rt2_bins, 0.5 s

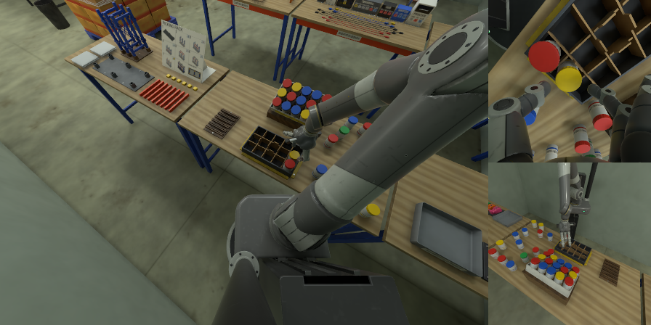R 440 -123 123, 5 1 -100, 98 22 5, 63, tips 0 -44 176, 30 121 161, 0 42 178, -30 120 161. Base. Camera 4 156 858, 45 0 -89, 0 -100 0

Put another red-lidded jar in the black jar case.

0 148 87 197 127 128 110 148 128 128 128 128 129 128 128 128 128 128 130 127 128 128 128
